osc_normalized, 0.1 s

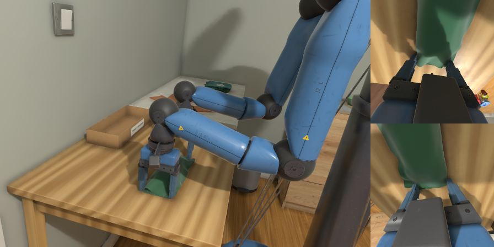R 428 4 787, 0 0 -100, 100 5 0, 72. L 403 235 786, 0 1 -100, -100 -7 0, 78. Base. Camera 170 798 1220, 28 -89 -36, -94 -33 11

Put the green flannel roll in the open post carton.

[-0.005, 0.008, -0.007, 0.000, 0.000, 0.000, -0.32, 0.002, -0.006, -0.005, 0.000, 0.000, 0.000, -0.45, 0.000, 0.000, 0.000]
